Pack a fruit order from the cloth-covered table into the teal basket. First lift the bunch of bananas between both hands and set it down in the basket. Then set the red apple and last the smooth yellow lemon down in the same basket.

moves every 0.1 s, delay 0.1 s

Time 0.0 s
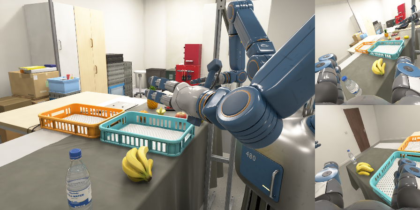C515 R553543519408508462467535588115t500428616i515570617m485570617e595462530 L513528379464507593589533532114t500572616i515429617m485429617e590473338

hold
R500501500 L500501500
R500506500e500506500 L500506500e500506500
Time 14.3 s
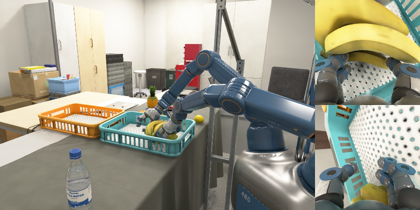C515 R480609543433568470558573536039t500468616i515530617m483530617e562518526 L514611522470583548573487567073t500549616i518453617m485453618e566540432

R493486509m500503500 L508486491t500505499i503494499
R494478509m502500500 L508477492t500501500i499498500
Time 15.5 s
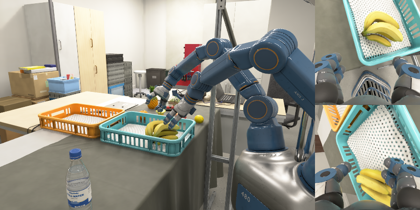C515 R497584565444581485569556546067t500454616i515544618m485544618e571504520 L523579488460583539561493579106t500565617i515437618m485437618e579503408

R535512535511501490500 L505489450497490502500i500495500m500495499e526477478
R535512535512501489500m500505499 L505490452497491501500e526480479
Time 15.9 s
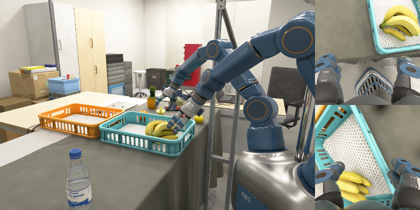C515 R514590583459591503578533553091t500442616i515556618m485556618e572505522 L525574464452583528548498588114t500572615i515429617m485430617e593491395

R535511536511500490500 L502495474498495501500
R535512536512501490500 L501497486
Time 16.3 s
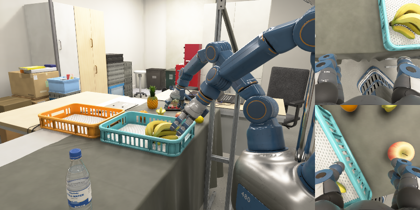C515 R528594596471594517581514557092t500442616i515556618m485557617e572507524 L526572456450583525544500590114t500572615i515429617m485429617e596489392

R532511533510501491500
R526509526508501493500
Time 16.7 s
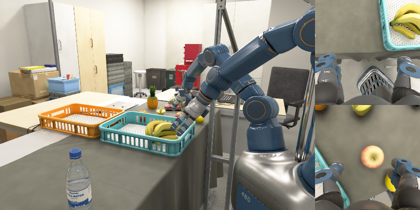C515 R540599609483594530582497557092t500442616i515556618m485557617e570511527 L526572457450583525544500590114t500572615i515429617m485429618e596489392

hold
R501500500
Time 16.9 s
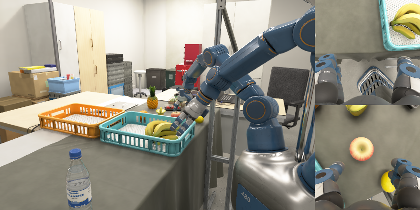C515 R542599611485593532582494557092t500442616i515556618m485557617e570512528 L526572457450583525544500590114t500572615i515429617m485429618e596489392

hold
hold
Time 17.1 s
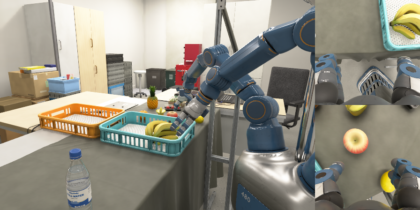C515 R542599611485593532582494557092t500442616i515556618m485557617e570512528 L526572457450583525544500590114t500572615i515429617m485429618e596489392

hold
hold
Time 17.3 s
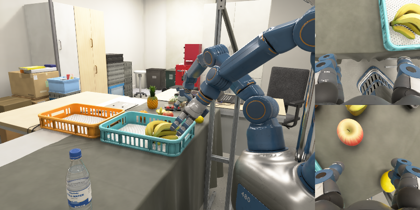C515 R542599611485593532582494557092t500442616i515556618m485557617e570512528 L526572457450583525544500590114t500572615i515429617m485429618e596489392

R491500503500501501500
R481500508499503502500
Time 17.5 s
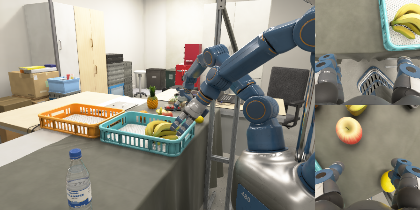C515 R542599611485593532582494556092t500442616i515556618m485557617e570512528 L526572457450583525544500590114t500572615i515429617m485429618e596489392

R471500512499504503500
R465499515500505504500
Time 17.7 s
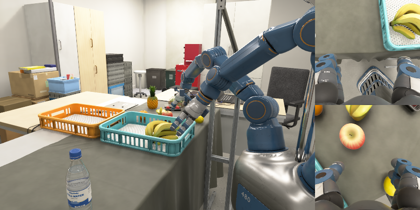C515 R534599614483593532584497554092t500442616i515556618m485557617e567517530 L526572457450583525544500590114t500572615i515429617m485429618e596489392

R470499512500505503500
R478500509500503502500
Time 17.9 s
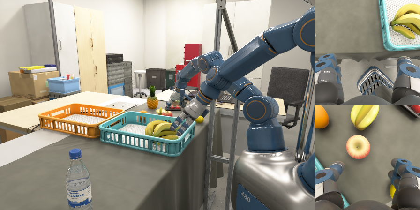C515 R529599616482593532586499551092t500442616i515556618m485557617e565520531 L526572457450583525544500590114t500572615i515429617m485429618e596489392

R489499505500501502500
R497499501
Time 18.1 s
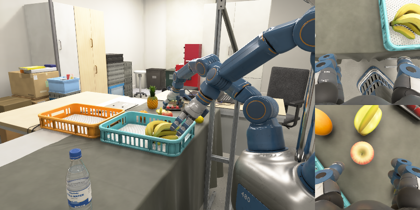C515 R524599618482593533587500549092t500442616i515556618m485557617e562524532 L526572457450583525544500590114t500572615i515429617m485429618e596489392

hold
R500500500
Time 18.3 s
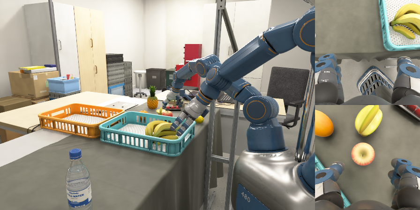C515 R524599618481593533587500549092t500442616i515556618m485557617e562525532 L526572457450583525544500590114t500572615i515429617m485429618e596489392

hold
R500501500
R496507502
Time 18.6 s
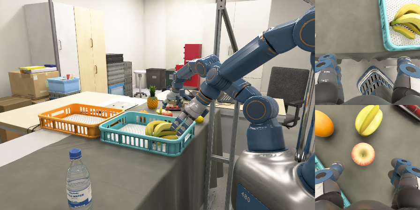C515 R524599618481593533587500549092t500442616i515556618m485557617e562525532 L526572457450583525544500590114t500572615i515429617m485429618e596489392

R491514504501499500500
R489523505
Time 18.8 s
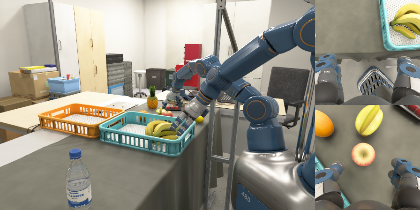C515 R523600618481593533587500549092t500442616i515556618m485557617e562526533 L526572457450583525544500590114t500572615i515429617m485429618e596489392

R489528506500499500500t500502500i500498500m500497500
R492527506t500504500i500496500m500495500
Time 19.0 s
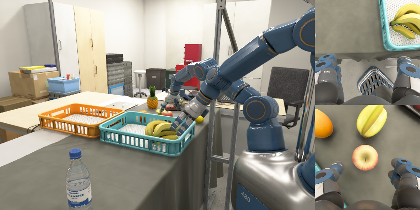C515 R521605619481592533587500550092t500442616i515556618m485557617e560530534 L526572457450583525544500590114t500572615i515429617m485429618e596489392

R496525505t500507500i500493500m500493500
R498520503t500511500i500489500m500488500
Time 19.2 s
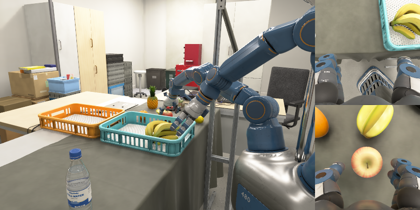C515 R519611621481593532586500551089t500443616i515555618m485555617e559536536 L526572457450583525544500590114t500572615i515429617m485429618e596489392

R499516502t500511500i500489500m500489500
R499509502t500501500i500499500m500498500
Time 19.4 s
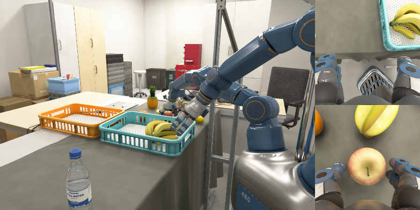C515 R518616622481593533586500551080t500448616i515550618m485550617e559540537 L526572457450583525544500590114t500572615i515429617m485429618e596489392

R500503501t500504500i500497500m500497500
Rt500507500i500495500m500495500
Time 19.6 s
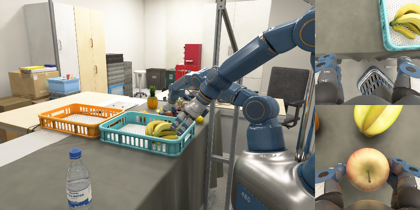C515 R518618622481593533586500551072t500451616i515546618m485545617e559542538 L526572457450583525544500590114t500572615i515429617m485429618e596489392

Rt500511498i500492499m500492499
hold
